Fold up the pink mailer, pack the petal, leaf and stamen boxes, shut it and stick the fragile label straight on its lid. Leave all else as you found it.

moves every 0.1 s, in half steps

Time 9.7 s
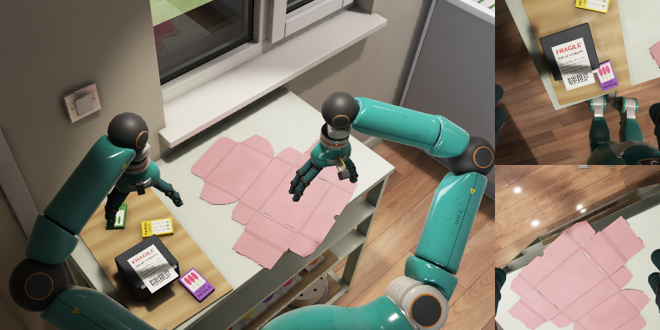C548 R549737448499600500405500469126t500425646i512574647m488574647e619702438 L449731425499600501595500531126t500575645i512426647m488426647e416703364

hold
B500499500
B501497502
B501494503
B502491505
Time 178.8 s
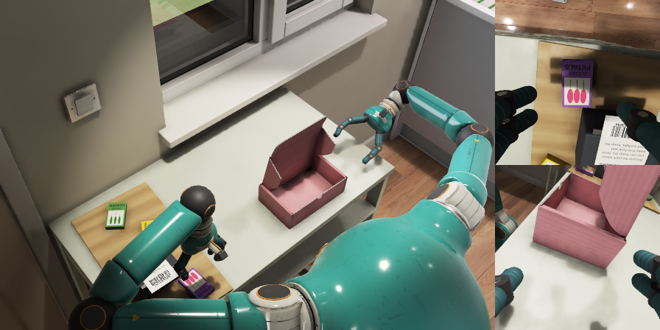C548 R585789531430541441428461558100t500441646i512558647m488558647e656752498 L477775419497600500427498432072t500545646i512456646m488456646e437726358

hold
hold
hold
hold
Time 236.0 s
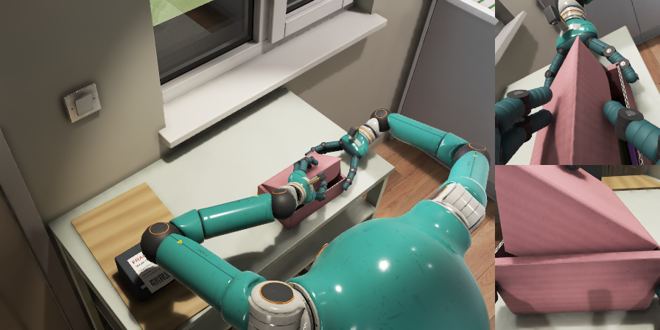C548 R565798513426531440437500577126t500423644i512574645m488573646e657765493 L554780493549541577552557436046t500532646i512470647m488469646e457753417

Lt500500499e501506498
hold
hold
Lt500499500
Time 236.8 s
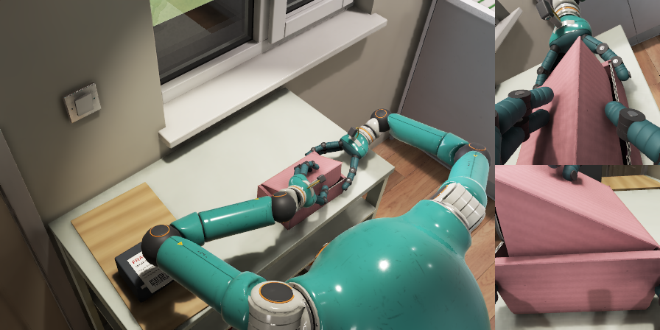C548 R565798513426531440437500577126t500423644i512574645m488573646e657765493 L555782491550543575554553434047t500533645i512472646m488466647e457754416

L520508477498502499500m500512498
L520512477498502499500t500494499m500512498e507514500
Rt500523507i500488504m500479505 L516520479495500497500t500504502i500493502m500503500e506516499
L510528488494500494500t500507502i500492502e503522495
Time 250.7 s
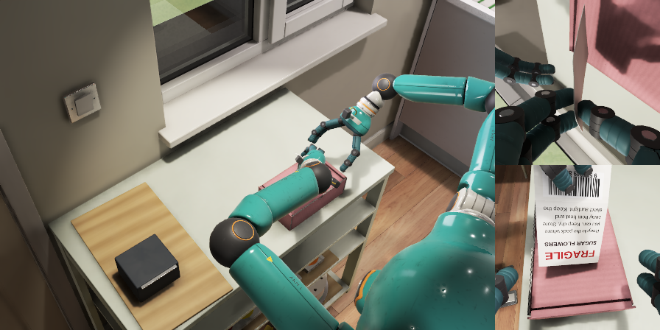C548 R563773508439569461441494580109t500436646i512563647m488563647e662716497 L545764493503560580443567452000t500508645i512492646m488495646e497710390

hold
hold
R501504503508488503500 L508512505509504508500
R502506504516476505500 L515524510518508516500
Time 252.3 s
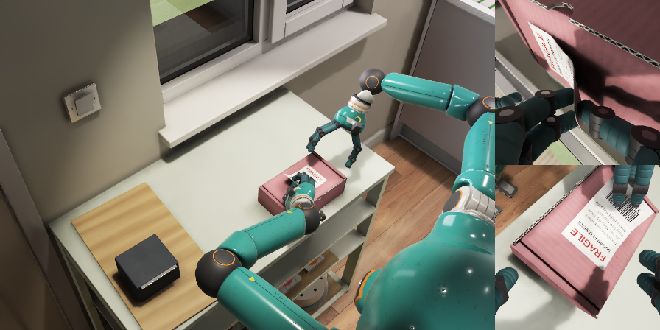C548 R565779512458581460410458509109t500436646i512563647m488563647e657731502 L540783489502549587432565465000t500508645i512491647m488496646e490731386

R502508504520472506500
R502508504520472506500
R503506502520472506500
R503506502517472506500
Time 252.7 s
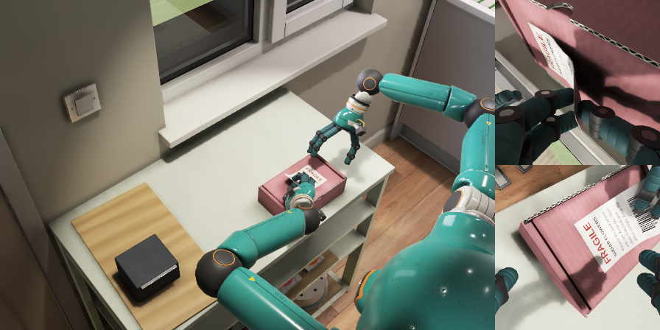C548 R566781512463585464413454482109t500436646i512563647m488563647e655732502 L540783489502549587432565465000t500508645i512491647m488496646e490731386

R502508504517472506500
R502508504520472506500
R502508504520472506500
R502508504520472506500
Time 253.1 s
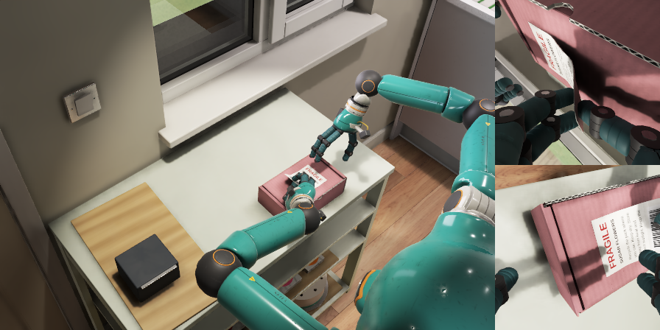C548 R566783513466589469422455458109t500436646i512563647m488563647e655733502 L540783489502549587432565465000t500508645i512491647m488496646e490730386

R503508502520472506500
R503506502517474506500
R503504502509484504500
hold
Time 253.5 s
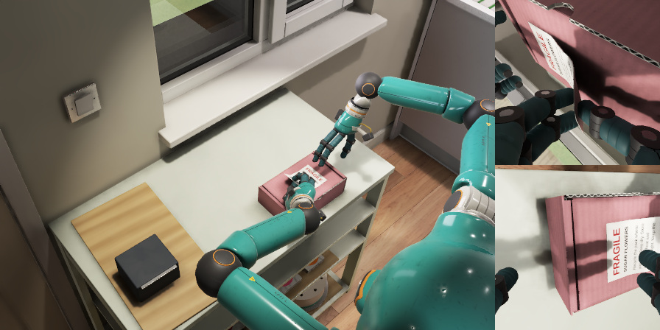C548 R567784514468591473431458441109t500436646i512563647m488563647e655733502 L540783489502549587432565465000t500508645i512491647m488496646e490730386

hold
R500500500500500500500 L499500502500502500500
L496500502500504500500
L496500502500504500500
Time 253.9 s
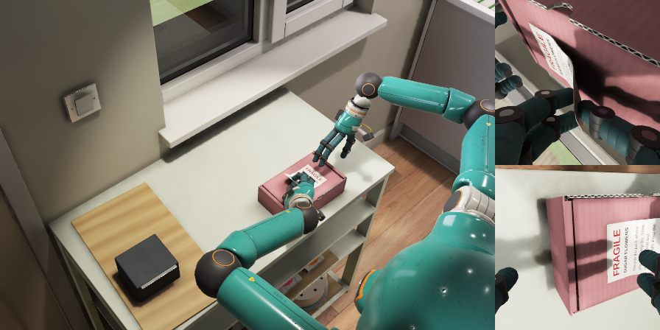C548 R567784514468591473431458441109t500436646i512563647m488563647e655733502 L540783489504549587432565467000t500508645i512491647m488496646e490730386

L496500502500506500500
hold
hold
hold
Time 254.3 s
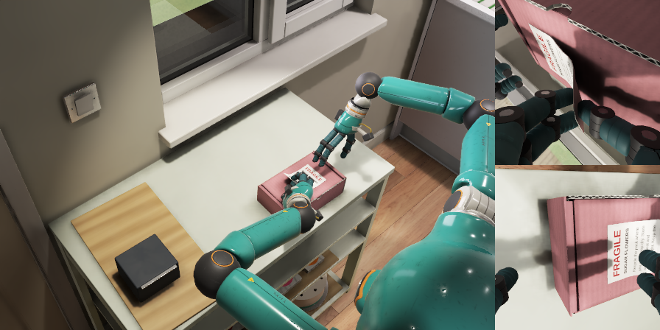C548 R567784514468591473431458441109t500436646i512563647m488563647e655733502 L540783489506549587431565468000t500508645i512491647m488496646e489730385

R493512496508500491500
R488526490515502481500
R488530490514502483500 L500500500
R493528493509500489500
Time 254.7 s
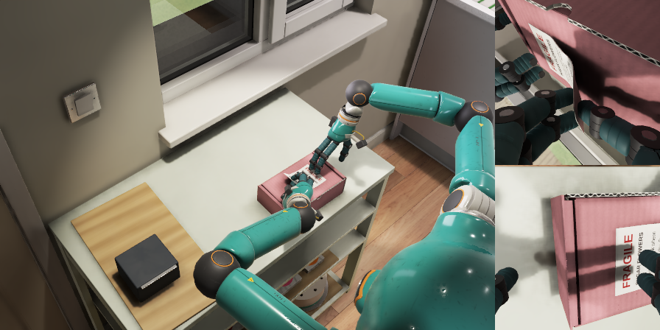C548 R565789513477596481427470439109t500436646i512563647m488563647e651736504 L539783489506549587431565468000t500508645i512491647m488496646e489730385

R499524497506500494500
R500524500
R500524500
R500524500
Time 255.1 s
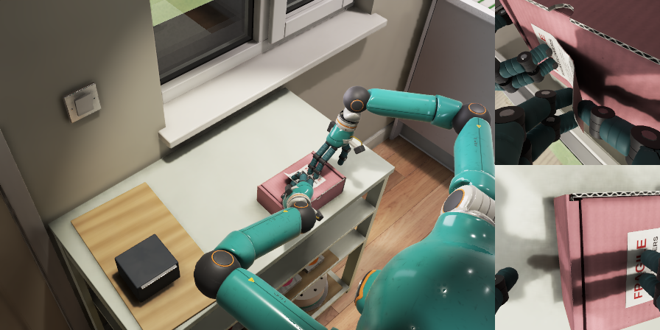C548 R565793512478596483426472438112t500436646i512565646m488566646e650738504 L540783489506549587431565468000t500508645i512492647m488496646e489730385

R501522498
Ri500497501m500496501
Ri500495502m500494502
Rm500493502
Ri500494502m500492502 Lt500497499i500501500m500505498
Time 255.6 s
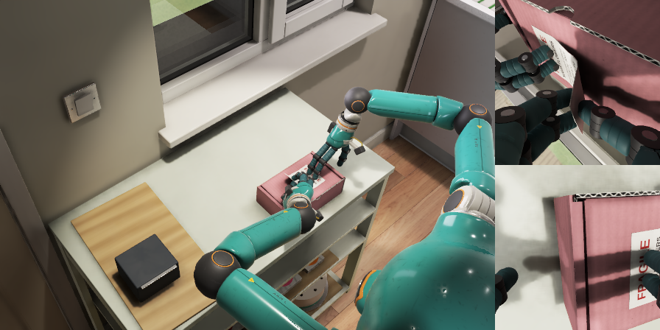C548 R565794512476595482427470439114t500436646i512566646m488567645e651739504 L540783489506549587431565468000t500508645i512492646m488495646e489730385

R503518499i500493502m500491502 L499496502t500499500m500502500
R503520499m500491503 L499492502t500501500i500499500m500499500
Ri500492502m500490503 Lt500502500i500498500m500498500
Rm500489503 L497500501t500504500i500496500m500496500
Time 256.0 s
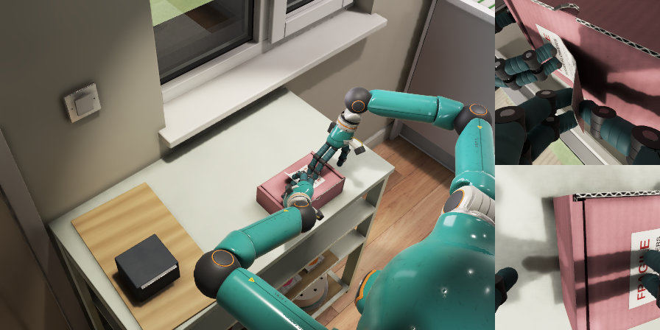C548 R565794513475595481427469439113t500436646i512566646m488567645e651739504 L540782489506549587431565468000t500509645i512492647m488495646e489729385

Ri500491503m500488503 L492500497t500505500i500495500m500495500
Ri500490503 L487498494t500512500i500490500m500487500
Rm500487503 L485498493t500513500
Ri500488503m500485504 L485498490t500512499
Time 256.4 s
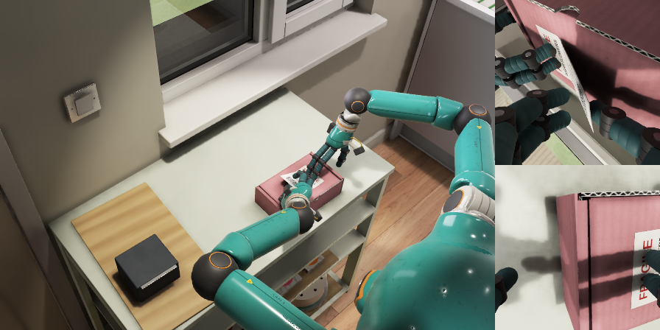C548 R564794512475595481427469439115t500436646i512568646m488569645e651739504 L539782488506549587431565469018t500519646i512483646m488485646e488729383

Ri500486503m500483504 L480496490t500508499i500497500
Ri500484503m500481504 L480494490
Ri500482504m500478504 L481494493t500504500i500499500
Ri500480504m500476504 L486496496t500503500
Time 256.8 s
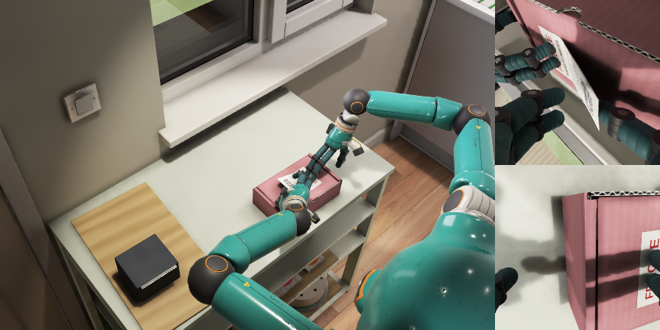C548 R564794512475595481427469439117t500436646i512570645m488571645e650739504 L537782486507548587431566469027t500525645i512480647m488481646e487729381

Ri500479504m500475504 L488498497t500502500
Ri500478504m500474504 Lt500501500
Ri500477504m500473504
Ri500477504m500473504 L488498497t500499500
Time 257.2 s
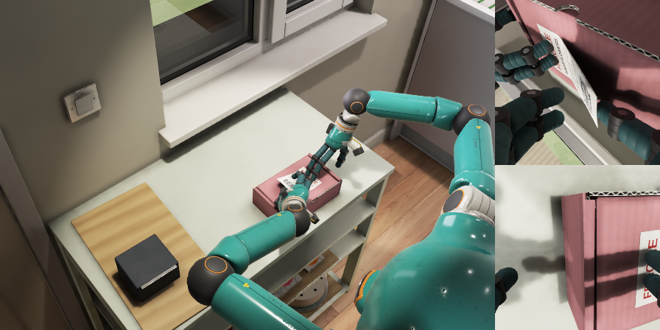C548 R564794512475595481427469439114t500436646i512567646m488568645e650739504 L537782486507548587431566469027t500525645i512480647m488481646e487729381

Ri500477503m500473504 L486498496
Ri500477503m500472504 L484498492t500499500e494486491
Ri500476503m500472503 L482496491
Rm500472503 L484496492
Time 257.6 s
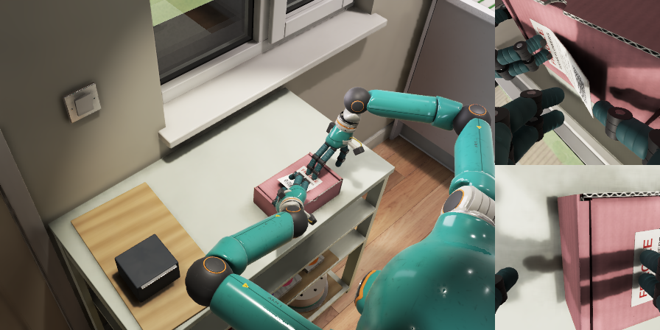C548 R564793512475595481428468439108t500436646i512561647m488562647e651739504 L534781485506548587431565468025t500523645i512480647m488481646e485727380

Ri500481502m500476502 L497500498t500499500
L498502503t500498500
Ri500485502m500479502
Rm500480502
